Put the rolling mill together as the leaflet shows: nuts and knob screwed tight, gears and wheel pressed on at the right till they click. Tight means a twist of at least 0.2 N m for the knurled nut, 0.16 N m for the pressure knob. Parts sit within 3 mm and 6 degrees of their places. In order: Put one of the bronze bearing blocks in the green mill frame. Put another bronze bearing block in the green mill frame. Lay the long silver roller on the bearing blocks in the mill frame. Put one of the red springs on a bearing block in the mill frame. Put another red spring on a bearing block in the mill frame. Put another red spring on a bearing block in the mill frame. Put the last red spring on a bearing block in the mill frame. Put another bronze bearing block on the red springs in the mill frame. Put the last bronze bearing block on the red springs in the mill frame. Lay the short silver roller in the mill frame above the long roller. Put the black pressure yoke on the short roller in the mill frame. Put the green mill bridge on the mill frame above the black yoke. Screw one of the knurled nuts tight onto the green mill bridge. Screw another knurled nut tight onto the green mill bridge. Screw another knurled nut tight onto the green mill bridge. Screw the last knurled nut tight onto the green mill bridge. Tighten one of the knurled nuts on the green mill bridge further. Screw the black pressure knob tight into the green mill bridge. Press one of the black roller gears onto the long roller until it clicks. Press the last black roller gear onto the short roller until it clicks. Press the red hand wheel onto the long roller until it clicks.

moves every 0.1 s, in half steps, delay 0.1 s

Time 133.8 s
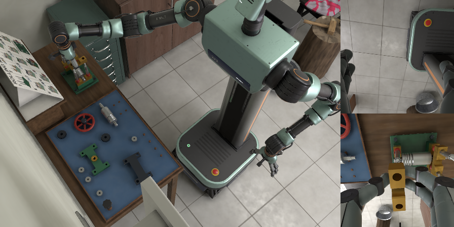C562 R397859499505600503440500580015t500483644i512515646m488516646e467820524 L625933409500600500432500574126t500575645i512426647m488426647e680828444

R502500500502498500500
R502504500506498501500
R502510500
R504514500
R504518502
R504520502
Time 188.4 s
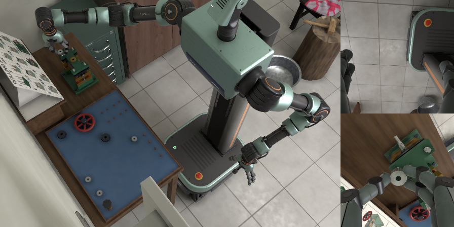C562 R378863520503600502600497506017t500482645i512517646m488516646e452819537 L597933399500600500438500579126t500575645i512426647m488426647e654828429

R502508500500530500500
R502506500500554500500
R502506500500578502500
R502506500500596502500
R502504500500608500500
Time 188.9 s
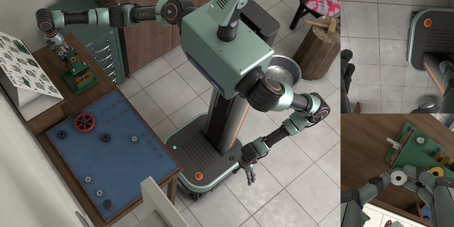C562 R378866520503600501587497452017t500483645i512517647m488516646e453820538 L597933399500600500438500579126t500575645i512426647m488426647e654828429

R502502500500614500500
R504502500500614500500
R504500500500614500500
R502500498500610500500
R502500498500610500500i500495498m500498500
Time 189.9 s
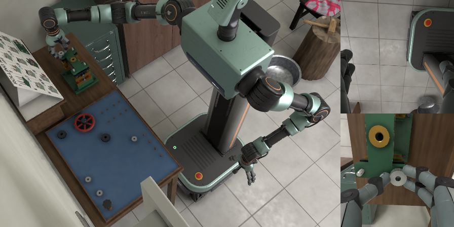C562 R379866520500600497423498437017t500482645i512516646m488516646e454820542 L597933399500600500438500579126t500575645i512426647m488426647e654828429

R502500496500612500500
R502500496500612500500
R502500496500614500500
R500500496500614500500
R500500496500614500500
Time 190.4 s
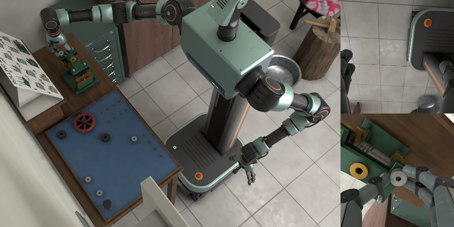C562 R379866520498600499410498544017t500482645i512516646m488517647e456820543 L597933399500600500438500579126t500575645i512426647m488426647e654828429

R500500496502616500500
R500500496502616500500
R500500498500616500500
R500500498500618500500
R500500498500620500500
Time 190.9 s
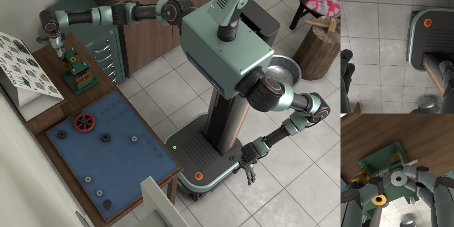C562 R379866519499600502496498600017t500483645i512517646m488517647e455821541 L597933399500600500438500579126t500575645i512426647m488426647e654828429

R498500498500622500500
R500500500502624500500m500496499
R500500500502622498500
R500500500500588500500
R502500498500542500500
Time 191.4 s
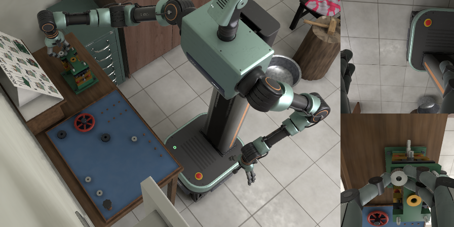C562 R378866520502600503584497554017t500483645i512517646m488517647e453821538 L597933399500600500438500579126t500575645i512426647m488426647e654828429

hold
R502500498
R502500498500500500500t500504499
Rt500502499i500497499m500498499
Rt500499500i500501500m500501500
Rt500498500i500502500m500502500
Rt500497500i500503500m500503500
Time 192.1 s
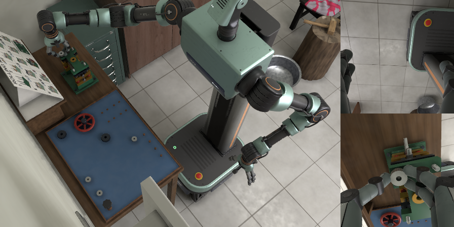C562 R378866520502600503587497550018t500482645i512517646m488517647e453821538 L597933399500600500438500579126t500575645i512426647m488426647e654828429

Rt500496500i500504500m500504500
hold
hold
Rt500499500m500502500
R502496500498470500500t500499500m500501500
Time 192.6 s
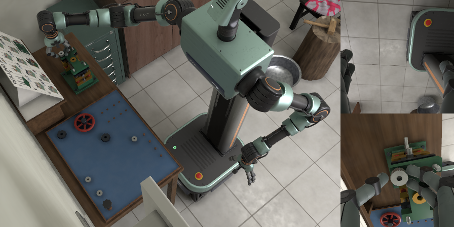C562 R378867519502600503587497550027t500478645i512522646m488522647e453821538 L597933399500600500438500579126t500575645i512426647m488426647e654828429

R502494502494426501500
R504494502494396501500
R504496500496388502500t500499500
R504498500498388500500
R504498500500388500500
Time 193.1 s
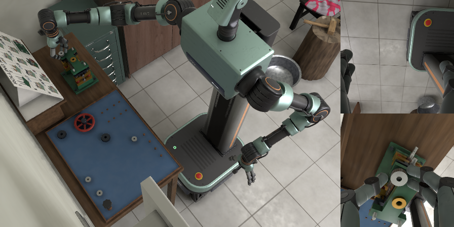C562 R379866520501600500518500598029t500477645i512522646m488522647e454821540 L597933399500600500438500579126t500575645i512426647m488426647e654828429

R504498498500384500500
R504496500498386500500
R504498500498386500500
R504498500500388500500
R504498500500386500500
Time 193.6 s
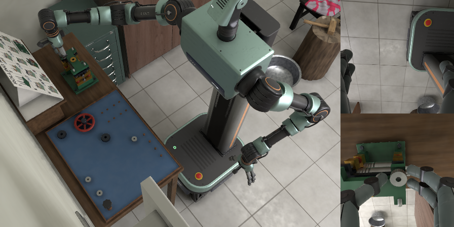C562 R379866520501600500424501565029t500476645i512522646m488522647e454821540 L597933399500600500438500579126t500575645i512426647m488426647e654828429

R502496500498386500500
R502496502498386500500
R502498502498386502500
R502498502500386502500
R502498500500386500500
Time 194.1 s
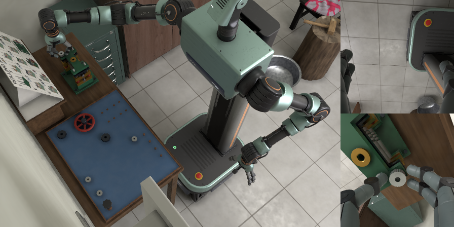C562 R379866520501600500406500467029t500476645i512522646m488522647e454820541 L597933399500600500438500579126t500575645i512426647m488426647e654828429

R502496500500386500500
R502498500500386500500
R500498500500386500500
R500498500498386500500
R502498500498386500500
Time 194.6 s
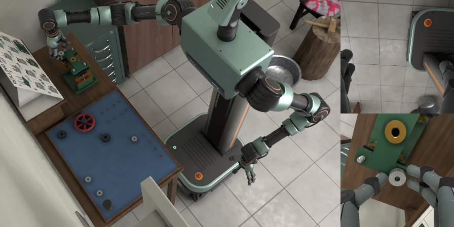C562 R379866520501600500482500402029t500476645i512522646m488522647e454820540 L597933399500600500438500579126t500575645i512426647m488426647e654828429

R502498500500390500500
R500496500500388500500
R500496498498388500500
R502498498498386502500
R502498498500386502500m500499500
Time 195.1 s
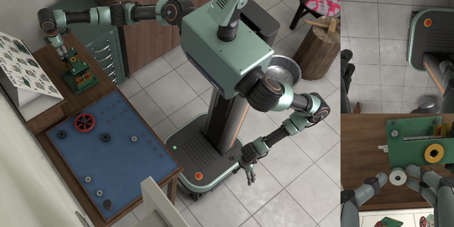C562 R379866520501600500568499426029t500476645i512522646m488522647e454820540 L597933399500600500438500579126t500575645i512426647m488426647e654828429

R502496500500384502500t500504500i500496500m500495500
R502498498500388500500
R502498498500416500500t500504500i500496500m500495500
R502498498500460500500t500499500i500501500m500499500
Rt500505498i500496499m500495498
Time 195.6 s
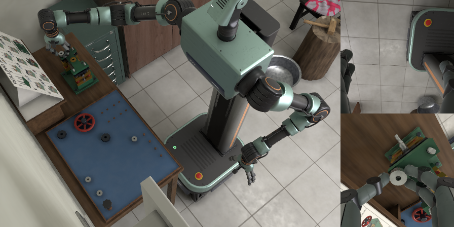C562 R379866520501600500600499507021t500480645i512519646m488518647e454820540 L597933399500600500438500579126t500575645i512426647m488426647e654828429

Rt500511496i500491497m500491497
Rt500516494i500487496m500488495
R502496500500530500500m500489496
R502496502500576500500
R502496502500606500500t500512496i500490497m500490497
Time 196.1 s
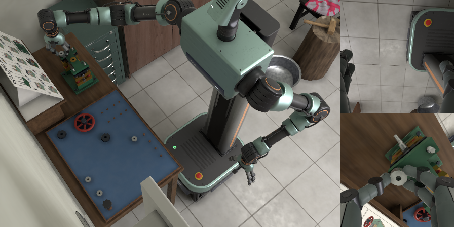C562 R378866520501600500600499492016t500483644i512517646m488515646e454820540 L597933399500600500438500579126t500575645i512426647m488426647e654828429

R504496500502612500500m500491497
R504496500502614500500t500511496i500491497
R504498500500616500500t500510496i500492497m500492497
R504498500500616500500t500509497i500494498m500494498
R504498500500616500500t500508497m500495498
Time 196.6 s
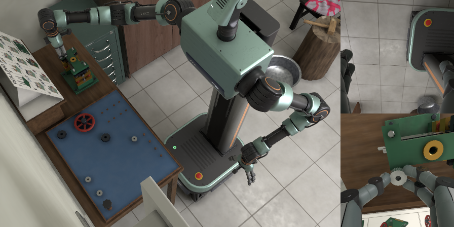C562 R378866520501600500543500410016t500483645i512517646m488515646e454820540 L597933399500600500438500579126t500575645i512426647m488426647e654828429

R504498498500614500500t500507497i500495498
R504496498500614500500
R504496498502614500500
R504498496502616500500t500509497
R504498496500618500500t500510497i500494498m500494498
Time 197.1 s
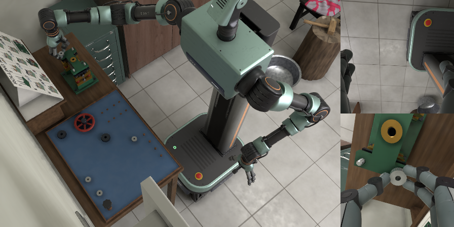C562 R379866520501600500434501425017t500482645i512516646m488515646e454820541 L597933399500600500438500579126t500575645i512426647m488426647e654828429

R504496496500614500500
R502496496500614500500i500494498
R503498494500616500500
R503498494500618500500t500508497m500495499
R501498494502618500500i500495499
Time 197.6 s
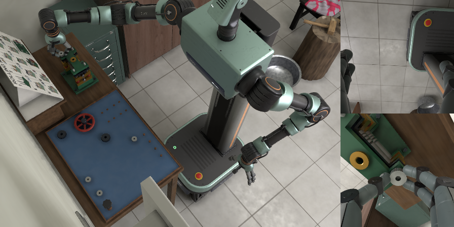C562 R379866520501600500402501521016t500482645i512517646m488515646e454820541 L597933399500600500438500579126t500575645i512426647m488426647e654828429

R500498496502616500500t500507497
R500498496500616502500m500495498
R498498496500616502500i500496498
R498498498500614500500t500506498m500495498
R498498498500614500500
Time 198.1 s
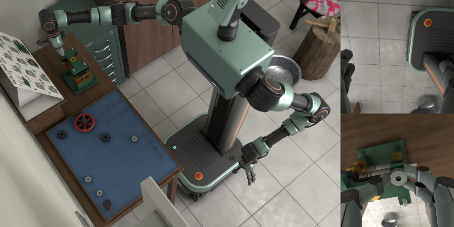C562 R379866520501600500472500596017t500483645i512517646m488516646e454821540 L597933399500600500438500579126t500575645i512426647m488426647e654828429

R498498498502614500500t500503499i500498499m500497499
R498498498502614500500t500500499i500500501m500499500
R500498500500572500500t500498500i500501500m500501500
R500498500500486500500t500497500i500502500m500502500
R502498500500414500500t500496501i500503500m500503500
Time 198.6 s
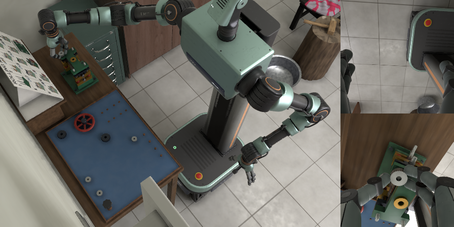C562 R379866520501600500542500591020t500481644i512518646m488517647e454821540 L597933399500600500438500579126t500575645i512426647m488426647e654828429

R504496498498386502500t500497500i500503500
R504496500498382502500t500499500
R504498500500384500500
R504498500500384500500t500499500m500502500
R502498500500386500500i500501500
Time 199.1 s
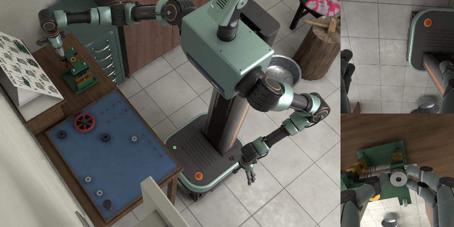C562 R379866519501600500435501576025t500478645i512521646m488520647e454821540 L597933399500600500438500579126t500575645i512426647m488426647e654828429

R502498502500384500500m500502500
R504498500498386500500t500499501
R504496500498384500500
R502496502500384500500
R502498502500384500500
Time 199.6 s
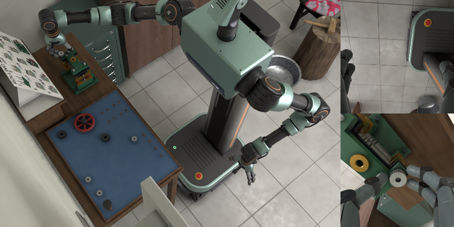C562 R379866520501600500400501490028t500477646i512522646m488522647e454821541 L597933399500600500438500579126t500575645i512426647m488426647e654828429

R502498500498386500500
R502498500498384500500
R500496502500384500500
R500498500500386502500
R502498500498384500500
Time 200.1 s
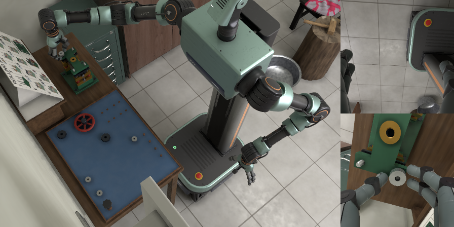C562 R379866520501600500469500405028t500477646i512522646m488522647e454820541 L597933399500600500438500579126t500575645i512426647m488426647e654828429

R502498500500384500500
R500496500500382500500
R500498498500386500500
R500498498498384500500
R502498498498384500500
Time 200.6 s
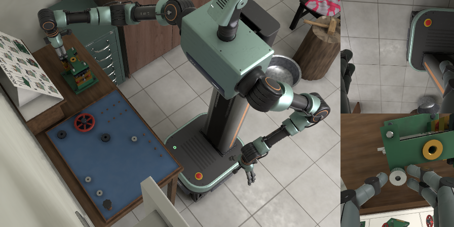C562 R379867520501600500569499428028t500477646i512522646m488522647e454820540 L597933399500600500438500579126t500575645i512426647m488426647e654828429

R502496498500386502500t500505500i500496500m500495500
R502496498500386502500
R502496500500398500500t500505500i500496500m500495500
R502498500500442500500t500502499i500499500m500499499
R502498498500478500500t500506498i500497499m500496499
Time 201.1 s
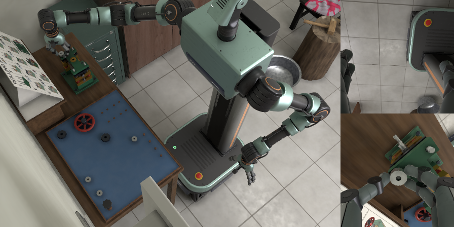C562 R378866520501600500600499505020t500481646i512519646m488518647e454820540 L597933399500600500438500579126t500575645i512426647m488426647e654828429

Rt500510496i500493498m500493498
Rt500511496i500492498m500492498
hold
hold
Rt500509497m500494498
R504496500t500508497i500494498m500495498
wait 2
R504496500500548500500t500507498m500496499
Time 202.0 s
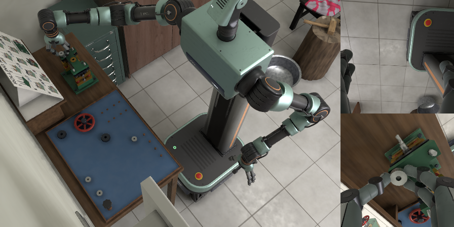C562 R378866520501600500600499509017t500483645i512518646m488516646e454821540 L597933399500600500438500579126t500575645i512426647m488426647e654828429

R504496500500594500500
R504496500500612500500i500495499
R504496500500618500500i500496499
R506496501502616500500m500497499
R506496499502614500500t500506498i500497499m500498499
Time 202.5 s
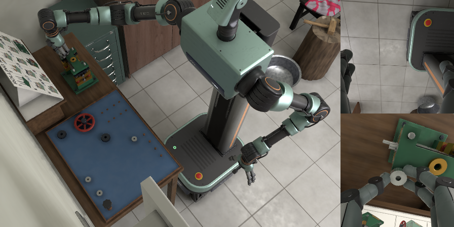C562 R378866520501600500578499437017t500482645i512517646m488516646e454820540 L597933399500600500438500579126t500575645i512426647m488426647e654828429

R506496499500614500500
R506496499500616500500t500505498i500498499
R506496499500616500500
R504496496500614500500
R504496496502614500500t500506498m500497499
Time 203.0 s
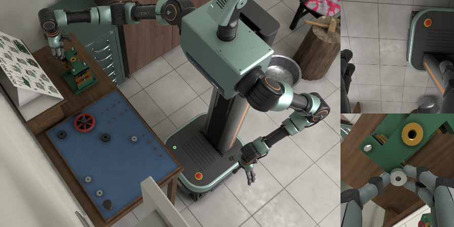C562 R379866520501600500483500402017t500482645i512517646m488516646e454820541 L597933399500600500438500579126t500575645i512426647m488426647e654828429

R504496496502616500500t500507498i500497499m500496499
R504496496500618500500
R502496496500618500500t500508498i500496499m500495499
R502496496500614500500t500507498
R502496496500614500500t500506498i500497499m500496499
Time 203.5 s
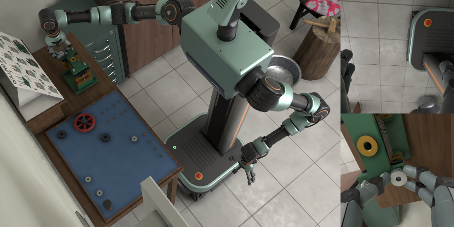C562 R379866520501600500405501468017t500483645i512517646m488517646e454820541 L597933399500600500438500579126t500575645i512426647m488426647e654828429

R502498496502616500500t500505498i500498499m500497499
R502498496502614500500t500504498i500499499
R500498496502616500500t500503499m500498500
R500498498500616500500m500497499
R500496498500616500500t500505498i500496499m500495498
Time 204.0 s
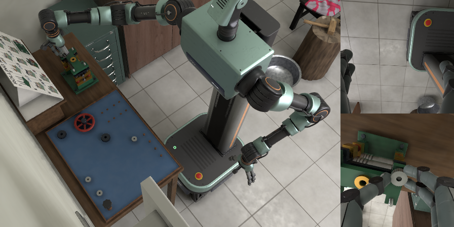C562 R379867520501600500425501566018t500483645i512518646m488518647e454821540 L597933399500600500438500579126t500575645i512426647m488426647e654828429

R502498500502614500500m500494498
R502498498502616500500t500504499i500497500m500495499
R502496498502616500500t500501500i500499500m500498500
R502496500500610500500t500499500i500501500m500501500
R502498500500540500500t500498500i500502500m500502500
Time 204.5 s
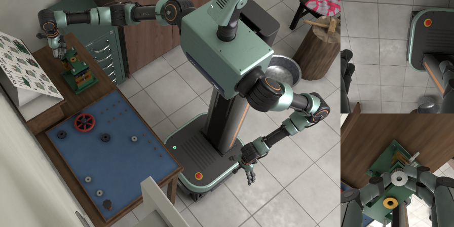C562 R379866519501600500531500595018t500483646i512518646m488518647e454821540 L597933399500600500438500579126t500575645i512426647m488426647e654828429

R504498498500450502500t500496500i500504500m500504500
R504498498500400502500t500496500i500504500m500504500
R504496500500386500500
R504498500500386500500t500497500
R504498500498384500500
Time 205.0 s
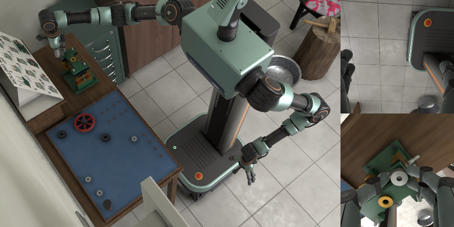C562 R379866519501600500474500597027t500478646i512522646m488522647e454821540 L597933399500600500438500579126t500575645i512426647m488426647e654828429

R504498502498386500500
R502496502500384500500
R502496500500384500500
R504498500498386500500
R504498500498384500500
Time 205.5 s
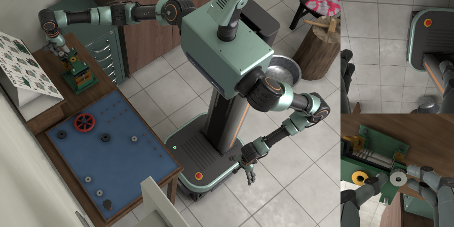C562 R379866520501600500403501525029t500476646i512522646m488523647e454821541 L597933399500600500438500579126t500575645i512426647m488426647e654828429

R502498502500384502500
R500496502500386502500
R502496502500382500500
R502496500500382500500
R500498500498386500500
